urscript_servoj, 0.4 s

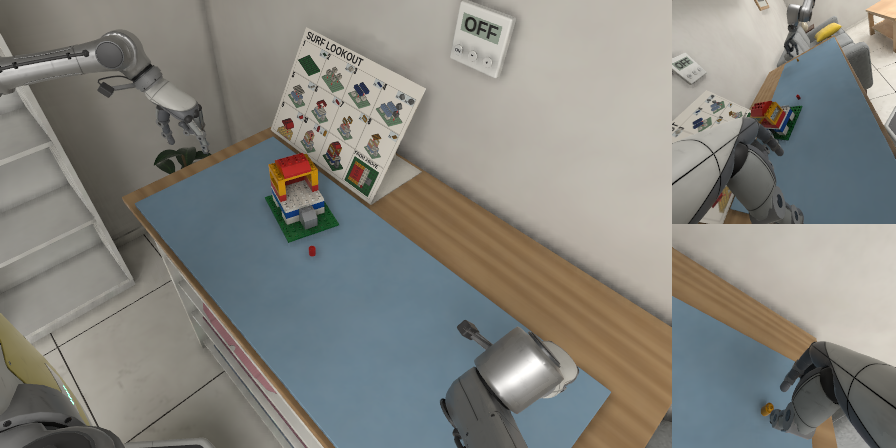R joints 70 90 -96 115 42 -47 87, 619 -474 871, 0 0 -100, 95 -32 0, 16, tips 15 28 134, 16 73 136, 7 48 81, -11 43 71. L joints 46 82 -39 107 111 -64 -35, 593 375 945, 0 0 -100, -41 91 0, 52, tips 11 -4 134, 16 -97 135, 7 -47 80, -11 -43 71. Torso joints 656. Base. Camera 182 -453 1585, 51 46 -73, 66 -75 0
servoj([1.2240, 1.5682, -1.6788, 2.0150, 0.7351, -0.8178, 1.5166]) # right
rq_move(216) # right
set_thumb([0.015, 0.028, 0.134]) # right
set_index([0.016, 0.073, 0.136]) # right
set_middle([0.007, 0.048, 0.081]) # right
set_ring([-0.011, 0.043, 0.071]) # right
servoj([0.8044, 1.4260, -0.6751, 1.8591, 1.9290, -1.1096, -0.6126]) # left
rq_move(128) # left
set_thumb([0.011, -0.004, 0.134]) # left
set_index([0.016, -0.097, 0.135]) # left
set_middle([0.007, -0.047, 0.080]) # left
set_ring([-0.011, -0.043, 0.071]) # left
set_torso([0.656])
set_base([0.000, 0.000, 0.0000])

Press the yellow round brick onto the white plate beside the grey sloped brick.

servoj([1.1573, 1.5380, -1.6752, 1.9842, 0.6549, -0.7826, 1.5751]) # right
rq_move(230) # right
set_thumb([0.016, 0.033, 0.134]) # right
set_index([0.016, 0.068, 0.136]) # right
set_middle([0.007, 0.047, 0.081]) # right
set_middle([0.006, -0.047, 0.080]) # left
set_ring([-0.011, -0.044, 0.071]) # left
set_base([0.000, 0.000, -0.0001])
